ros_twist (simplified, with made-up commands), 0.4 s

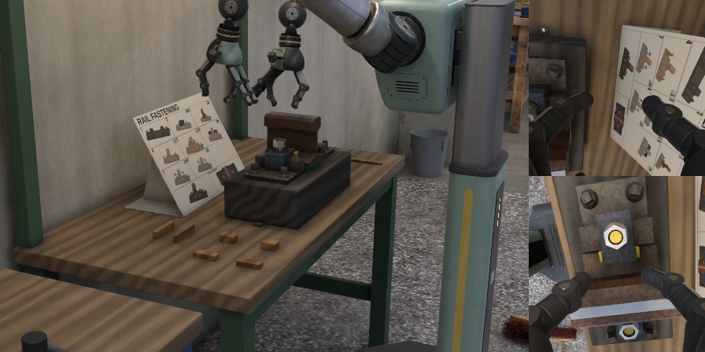R 406 63 307, 1 18 -98, 100 -6 0, 44, tips 0 -32 144, 23 101 131, 0 30 147, -23 101 131. L 537 206 341, 20 4 -98, 98 4 20, 43, tips 0 32 144, 23 -103 129, 0 -29 146, -23 -99 132. Base. Camera -433 2006 752, 40 -87 -30, -91 -42 0

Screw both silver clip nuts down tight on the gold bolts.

right_twist: {linear: {x: 0.000, y: -0.212, z: 0.055}, angular: {x: 0.00, y: 0.07, z: -0.28}}
right_gripper: {position: 0.045}
right_thumb: {thumb_x: 0.000, thumb_y: -0.001, thumb_z: 0.003}
right_index: {index_x: 0.000, index_y: 0.005, index_z: -0.003}
right_middle: {middle_x: 0.000, middle_y: 0.000, middle_z: 0.000}
right_ring: {ring_x: 0.000, ring_y: 0.002, ring_z: -0.003}
left_twist: {linear: {x: -0.173, y: -0.116, z: -0.084}, angular: {x: -0.27, y: 0.25, z: 0.09}}
left_gripper: {position: 0.044}
left_thumb: {thumb_x: 0.000, thumb_y: 0.004, thumb_z: 0.000}
left_index: {index_x: 0.000, index_y: -0.004, index_z: -0.001}
left_middle: {middle_x: 0.000, middle_y: -0.011, middle_z: 0.001}
left_ring: {ring_x: 0.000, ring_y: 0.005, ring_z: 0.007}
cmd_vel: {linear: {x: 0.000, y: 0.000}, angular: {z: 0.000}}
